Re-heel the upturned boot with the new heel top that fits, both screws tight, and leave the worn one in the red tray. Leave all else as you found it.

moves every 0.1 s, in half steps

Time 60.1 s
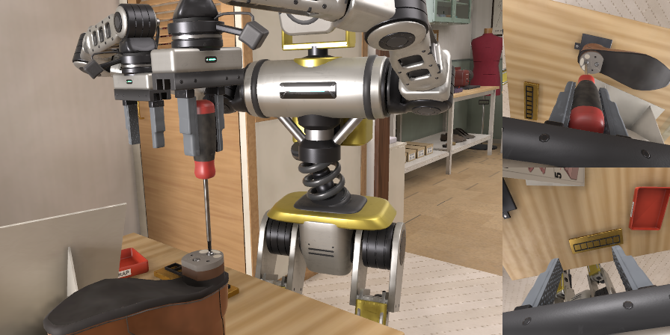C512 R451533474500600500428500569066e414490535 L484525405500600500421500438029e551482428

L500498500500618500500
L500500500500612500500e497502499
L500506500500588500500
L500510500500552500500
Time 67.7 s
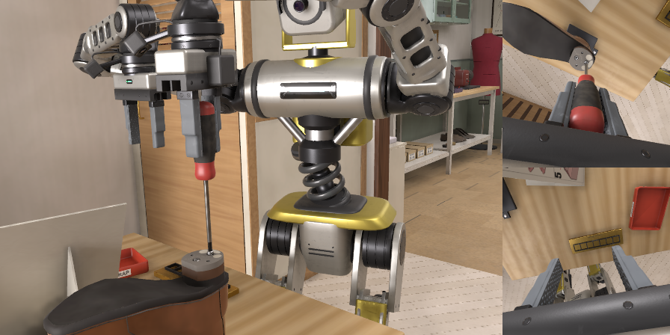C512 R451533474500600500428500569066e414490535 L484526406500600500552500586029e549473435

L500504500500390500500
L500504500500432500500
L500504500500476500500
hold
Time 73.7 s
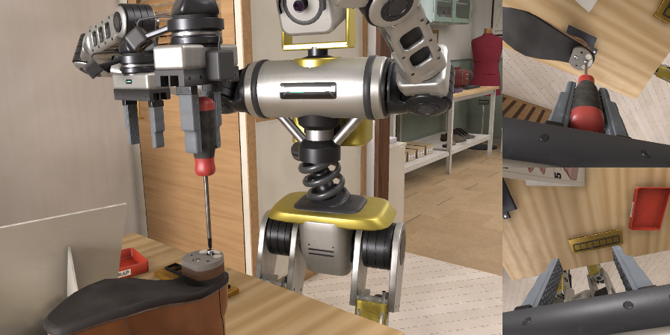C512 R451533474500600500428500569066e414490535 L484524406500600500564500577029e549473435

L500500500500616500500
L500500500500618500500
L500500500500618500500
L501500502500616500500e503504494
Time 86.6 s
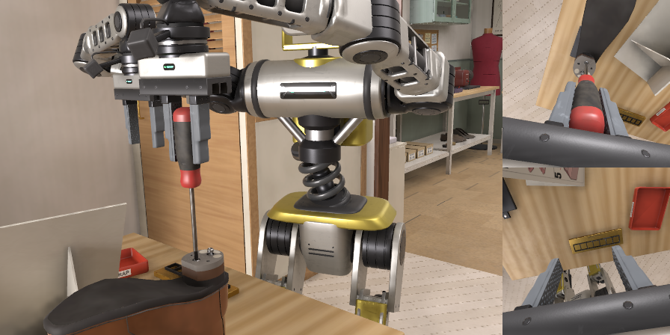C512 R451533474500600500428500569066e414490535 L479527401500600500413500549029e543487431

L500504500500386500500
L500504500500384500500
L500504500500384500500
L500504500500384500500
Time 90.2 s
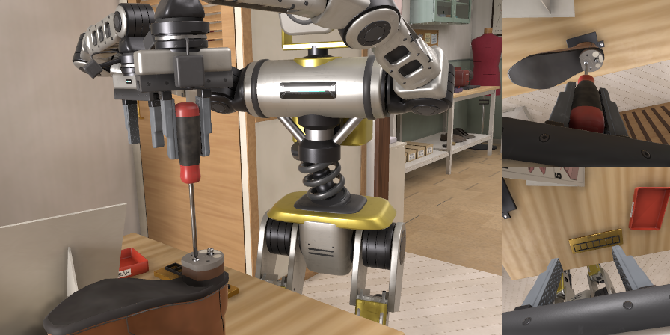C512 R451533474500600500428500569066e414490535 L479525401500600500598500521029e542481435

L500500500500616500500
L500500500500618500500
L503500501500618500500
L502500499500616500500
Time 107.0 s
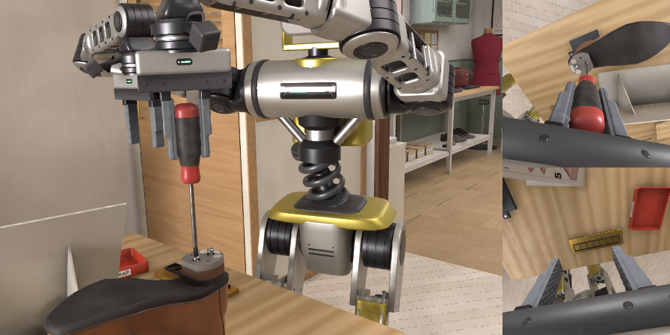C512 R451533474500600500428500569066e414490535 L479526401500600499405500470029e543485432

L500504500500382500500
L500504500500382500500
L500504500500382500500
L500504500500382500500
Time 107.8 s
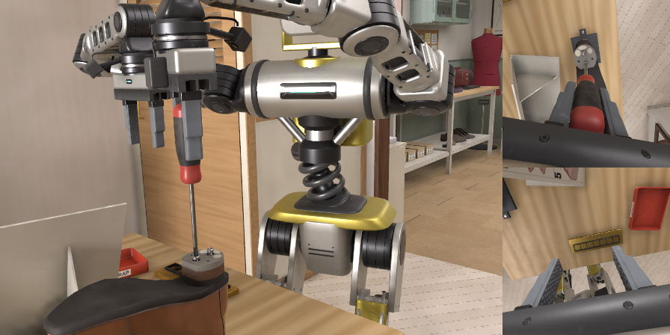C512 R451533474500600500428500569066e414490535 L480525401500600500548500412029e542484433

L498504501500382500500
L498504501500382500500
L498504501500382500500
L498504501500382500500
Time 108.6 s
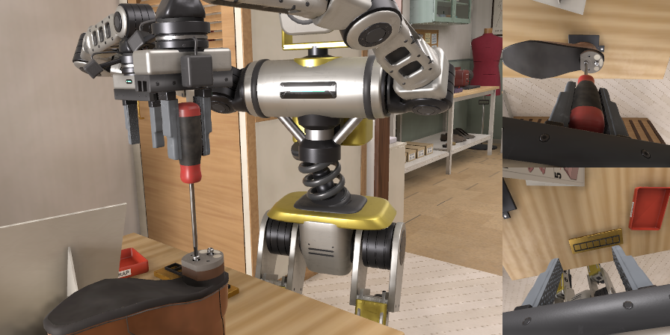C512 R451533474500600500428500569066e414490535 L479525401500600500577500564029e542481435

L497504499500382500500
L499504498500382500500e498490508
L499504498500390500500
L500504500500430500500
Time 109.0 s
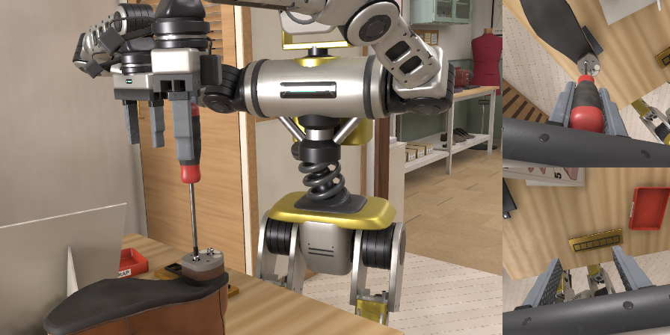C512 R451533474500600500428500569066e414490535 L479525401499600500501500600029e542480436

hold
hold
hold
L500498500500520500500
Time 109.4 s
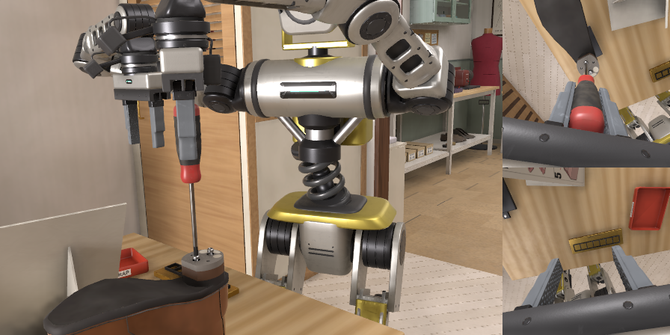C512 R451533474500600500428500569066e414490535 L479525401499600500491500600029e542479436

L500492500500548500500
L500492500500580500500
L500496500500604500500
L500498500500614500500
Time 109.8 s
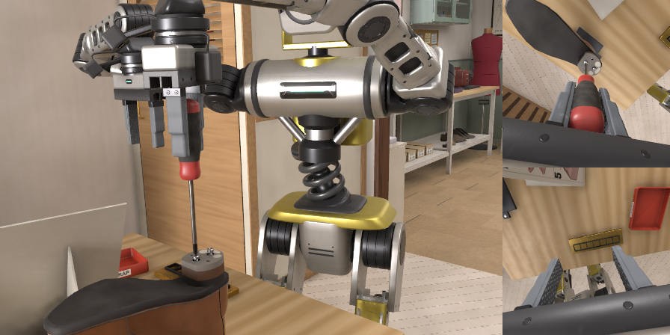C512 R451533474500600500428500569066e414490535 L479524401499600500545500589029e542480436

L500498500500616500500
L500500500500616500500
L501500502499618498500
L502500499500618500500
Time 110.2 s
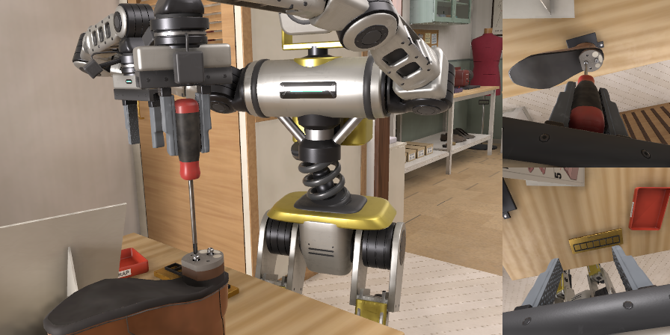C512 R451533474500600500428500569066e414490535 L479524401500600501598500521029e542482435

L500500500500618500500
L500500500500618500500
L500500500500618500500
L502500499500616500500
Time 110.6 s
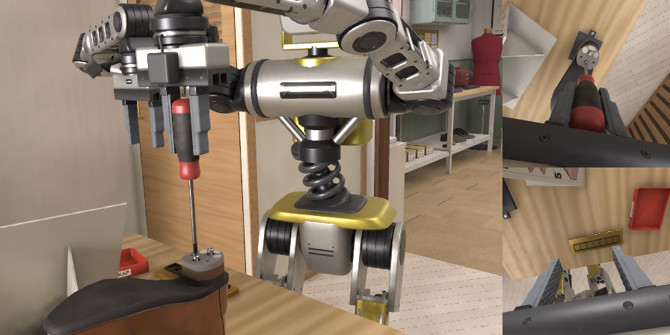C512 R451533474500600500428500569066e414490535 L479524401501600500577500436029e542483434

L502500499500616500500
L500498500500618500500
L498498501500618500500e499500503
L500500500500618500500
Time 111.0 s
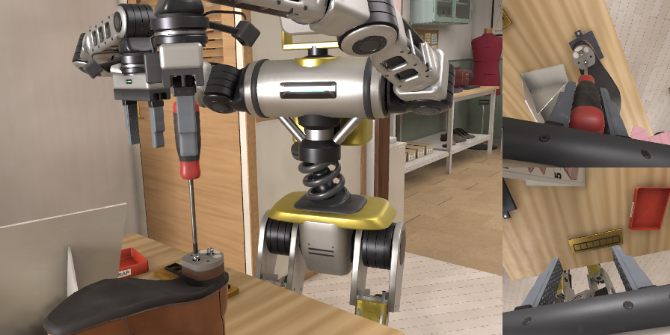C512 R451533474500600500428500569066e414490535 L480524401501600500499500400029e542484434

L499500498500618500500
L499500498500616500500
L500500500500616500500
L500500500502618499500
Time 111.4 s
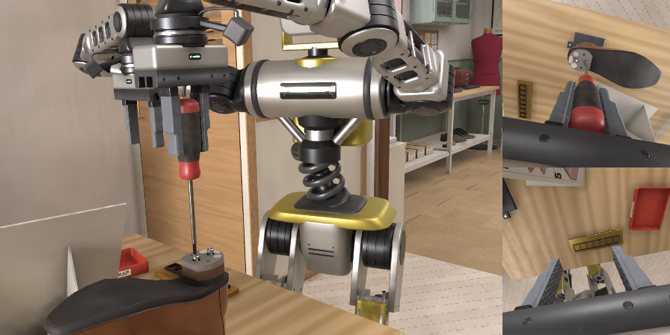C512 R451533474500600500428500569066e414490535 L479524401500600499422499438029e543485433

L500500500502614499500
L498506501500590500500
L500510500500552500500
L502508499500482500500
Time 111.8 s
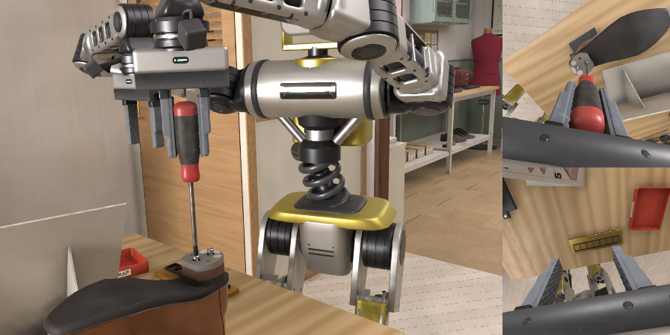C512 R451533474500600500428500569066e414490535 L479525401500600500400500498029e542486432

L500504500500416500500
L500504500500388500500
L500504500500382500500e500490504
L500504500500382500500
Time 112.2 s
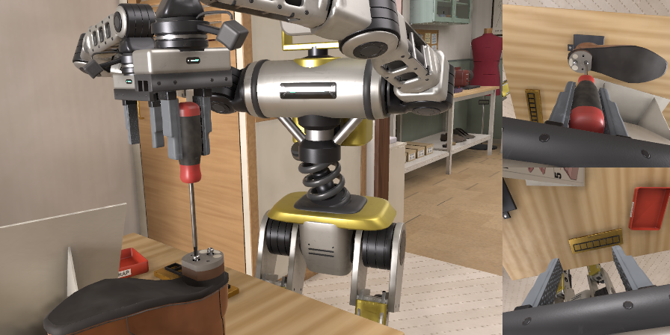C512 R451533474500600500428500569066e414490535 L480525401500600500427500432029e543485433

L498504501500382500500
L498504501500382500500
L500504500500382500500
L500504500500382500500
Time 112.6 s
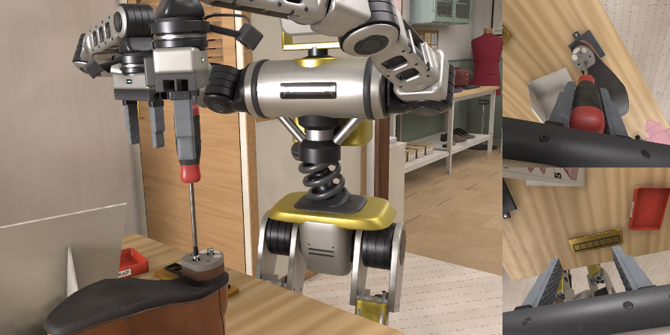C512 R451533474500600500428500569066e414490535 L480525401500600500506500400029e542484433

L498504501500382500500
L498504501500382500500
L498504501500382500500
L498504501500382500500
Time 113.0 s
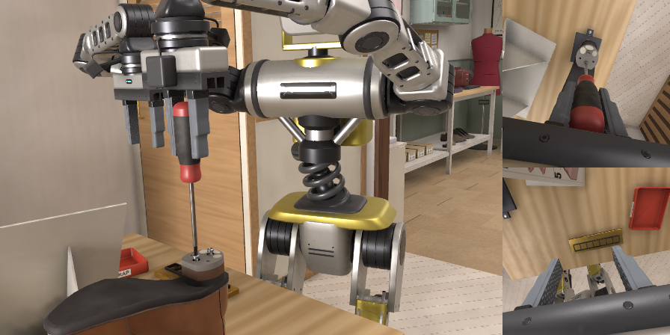C512 R451533474500600500428500569066e414490535 L480525401500600500581500441029e542483434

L498504501500380500500
L498504501500380500500e499490507
L498504501500382500500
L498504501500382500500
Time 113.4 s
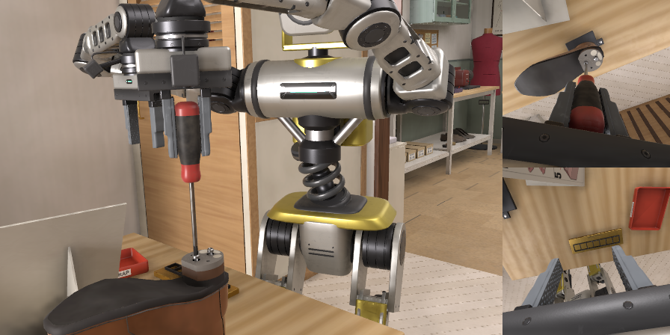C512 R451533474500600500428500569066e414490535 L479525401500600500597500526029e542481435

L497504499500382500500
L497504499500382500500
L497504499500382500500
L499504498500382500500
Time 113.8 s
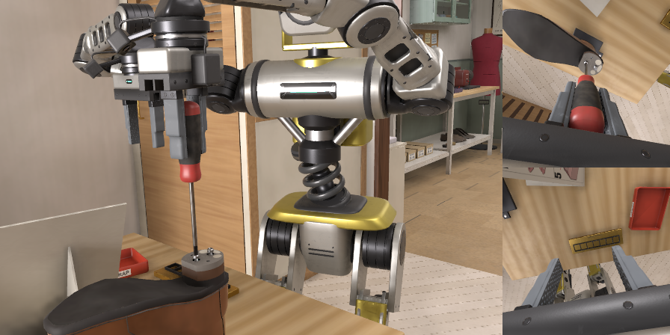C512 R451533474500600500428500569066e414490535 L479525401500600500551500586029e542480436

L499504498500390500500
L500504500500430500500
L500504500500474500500
hold
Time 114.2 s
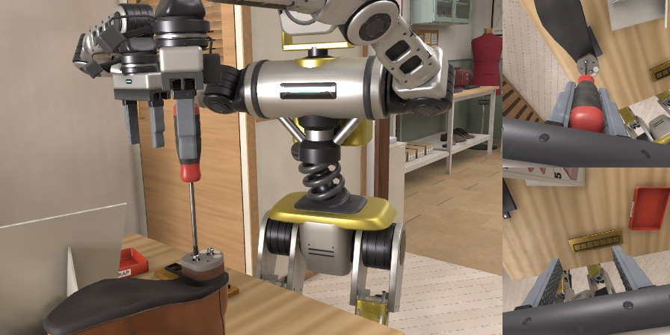C512 R451533474500600500428500569066e414490535 L479525401499600500491500600029e542479436

hold
L500498500500522500500
L500492500500548500500
L500492500500578500500
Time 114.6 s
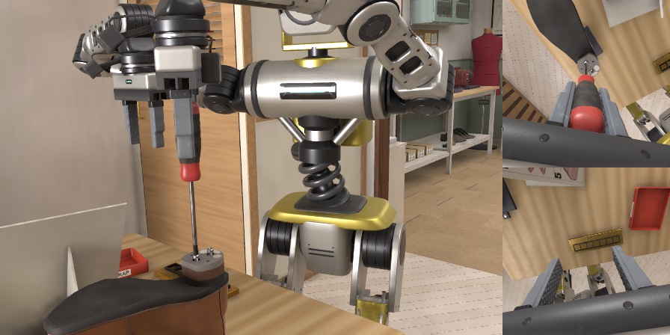C512 R451533474500600500428500569066e414490535 L479524401499600500508500600029e542480436

L500496500500604500500
L500498500500614500500
L500498500500616500500
L501500502499618498500
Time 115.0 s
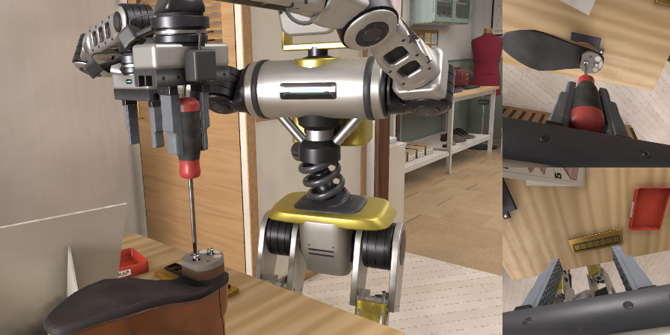C512 R451533474500600500428500569066e414490535 L479524401499600501579500561029e542481435

L501500502499618498500e500500500
L500500500500616500500
L500500500500616500500
L502500499500618500500
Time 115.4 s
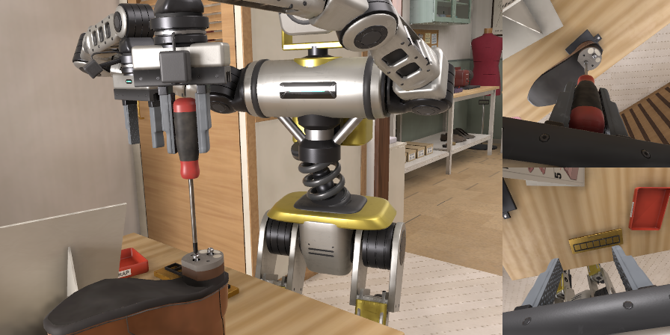C512 R451533474500600500428500569066e414490535 L479524401500600500599500488029e542482435

L502498499500618500500
L500500500500618500500
L500500500500618500500
L499500498500618500500
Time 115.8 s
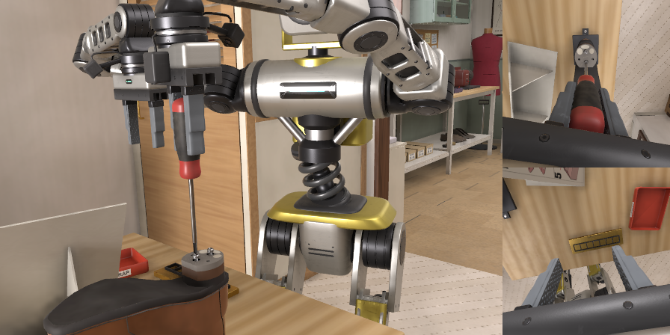C512 R451533474500600500428500569066e414490535 L480524401500600500542500409029e542483434

L499500498500616500500
L500500500500616500500
L500500500500618500500
L500500500500618500500
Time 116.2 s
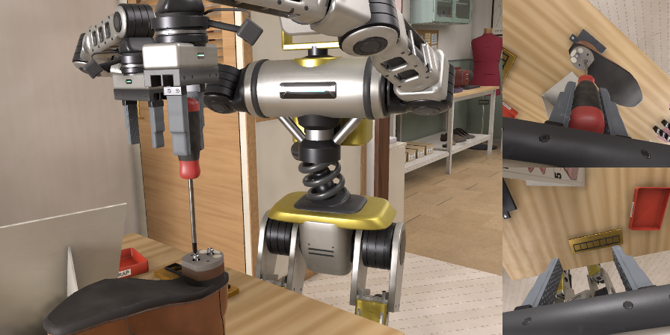C512 R451533474500600500428500569066e414490535 L479524401500600499456499410029e543484433

L500498500502618499500e496500505
L500498500499618498500
L499500498500612500500
L500506500500588500500
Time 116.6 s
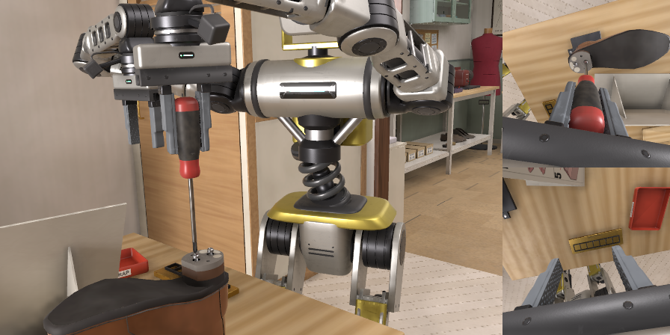C512 R451533474500600500428500569066e414490535 L479524401500600500403500477029e542485433

L500512500500552500500
L500508500500486500500
L500504500500424500500
L498504501500396500500
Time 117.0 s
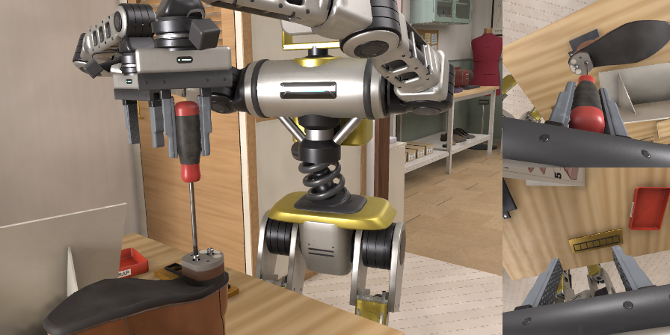C512 R451533474500600500428500569066e414490535 L479525401500600499404500472029e543485432

L500504500500392500500
L500504500500392500500
L500504500500390500500
L498504501500390500500
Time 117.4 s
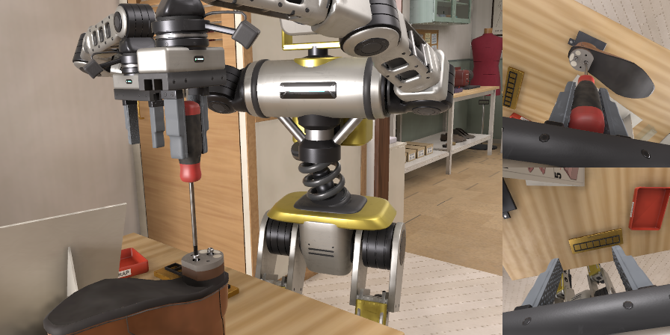C512 R451533474500600500428500569066e414490535 L480525401500600500454500411029e543484433

L498504501500390500500
L498504501500390500500e498492505
L500504500500390500500
L498504501500390500500
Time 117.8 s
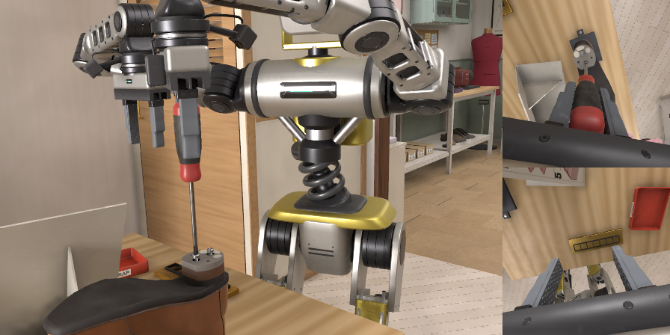C512 R451533474500600500428500569066e414490535 L480525401500600500533500406029e542483434

L498504501500390500500
L498504501500390500500
L498504501500390500500
L498504501500390500500
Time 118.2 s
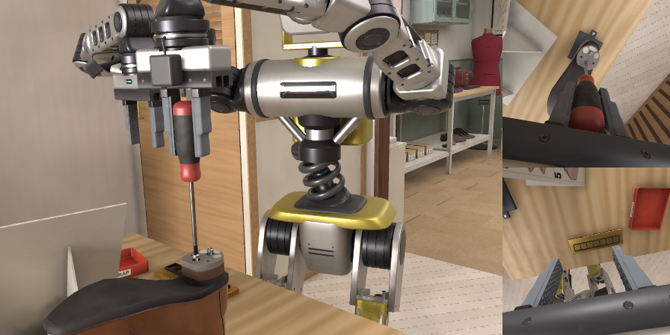C512 R451533474500600500428500569066e414490535 L480525401500600500592500460029e542482434

L498504501500390500500
L497504499500390500500
L497504499500390500500
L498502501500390500500e499490507
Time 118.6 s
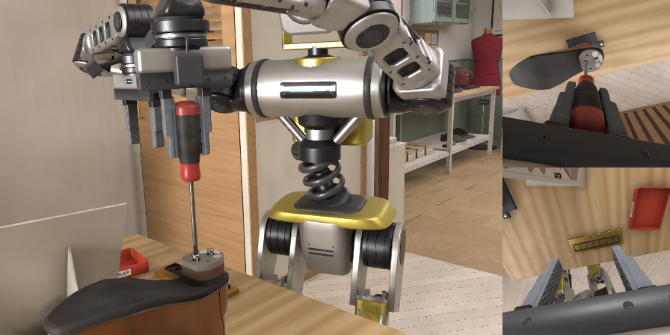C512 R451533474500600500428500569066e414490535 L479525401500600500592500540029e542482435

L500502500500398500500
L500502500500436500500
L500502500500476500500
hold
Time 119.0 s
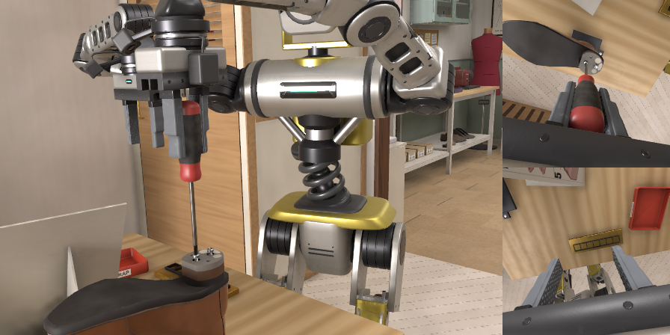C512 R451533474500600500428500569066e414490535 L479525401500600500562500579029e542480436

hold
L499496498
L502484499
L514460501500498500500
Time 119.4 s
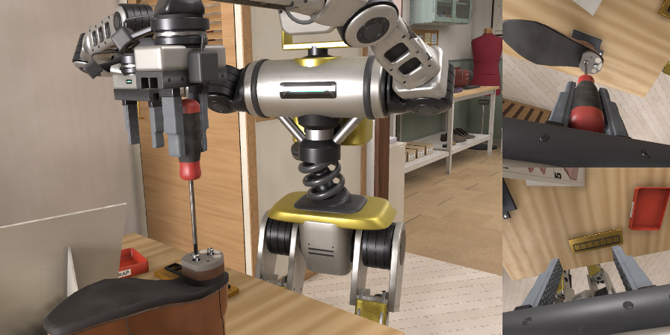C512 R451533474500600500428500569066e414490535 L479524401500600500562500579029e542480436

R503500496 L531442503500492500500
R513502470 L555458504500486500500
R526506443 L572486506500484500500
R534508424 L584498508501480502500
